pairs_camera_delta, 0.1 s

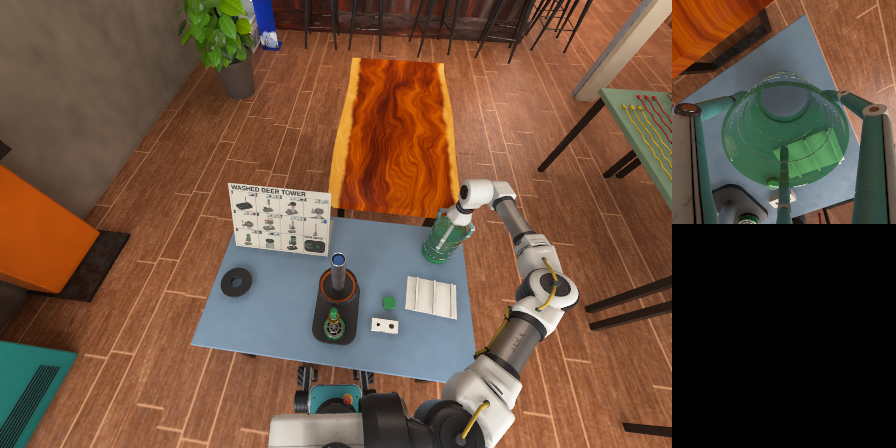R 443 52 1119, 1 53 85, 38 78 -49, 118, tips 0 -64 199, 57 33 199, -57 34 199. Base. Camera 1114, -1 -53 -85

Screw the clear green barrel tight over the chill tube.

position x=+0 y=-4 z=-9 rotation rx=-0.1 ry=-0.1 rz=-0.2 grip=-15 thumb thumb_x=+0 thumb_y=+27 thumb_z=-1 index index_x=-36 index_y=-22 index_z=-3 middle middle_x=+35 middle_y=-21 middle_z=-2 | base forward=+0 left=+0 turn_left=+0.0
